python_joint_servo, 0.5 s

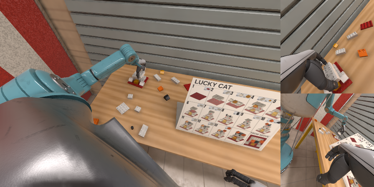R joints 3 57 -14 118 91 -62 -59, 343 -230 80, 3 17 -98, 17 97 17, 60, tips 15 10 125, 21 84 126, 4 85 125. L joints 20 49 -6 103 34 -74 31, 512 434 117, 0 -1 -100, -96 -28 0, 40, tips 16 -9 125, 15 -83 125, 7 -45 63. Torso joints 299. Base. Head 45 52. Camera 124 53 588, 43 43 -79, 71 -71 0
right.servo_j([0.058, 0.990, -0.238, 2.062, 1.590, -1.090, -1.029])
right.gripper.move(0.060)
right.move_thumb(0.015, 0.010, 0.125)
right.move_index(0.021, 0.084, 0.126)
right.move_middle(0.004, 0.085, 0.125)
left.servo_j([0.355, 0.863, -0.107, 1.804, 0.596, -1.300, 0.541])
left.gripper.move(0.040)
left.move_thumb(0.016, -0.009, 0.125)
left.move_index(0.015, -0.083, 0.125)
left.move_middle(0.007, -0.045, 0.063)
torso.move(0.299)
base.move(0.000, 0.000, 0.000)
head.move(0.786, 0.908)

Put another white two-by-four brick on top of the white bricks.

right.move_thumb(0.015, 0.009, 0.125)
left.servo_j([0.511, 0.757, -0.211, 1.500, 0.520, -1.164, 0.454])
left.gripper.move(0.025)
left.move_thumb(0.016, -0.019, 0.124)
left.move_index(0.016, -0.073, 0.125)
left.move_middle(0.007, -0.044, 0.063)
